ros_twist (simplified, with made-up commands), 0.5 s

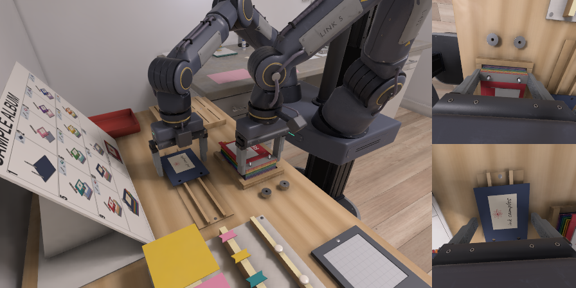R 576 101 25, -1 -1 -100, -100 -1 1, 106. L 421 211 43, 0 0 -100, 100 0 0, 90. Base. Camera 722 581 413, -37 -74 -56, -89 46 -2

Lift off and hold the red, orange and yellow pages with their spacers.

right_twist: {linear: {x: -0.001, y: -0.001, z: 0.083}, angular: {x: 0.00, y: 0.00, z: 0.00}}
right_gripper: {position: 0.106}
left_twist: {linear: {x: 0.001, y: 0.000, z: 0.080}, angular: {x: 0.00, y: 0.00, z: 0.00}}
left_gripper: {position: 0.084}
cmd_vel: {linear: {x: 0.000, y: 0.000}, angular: {z: 0.000}}
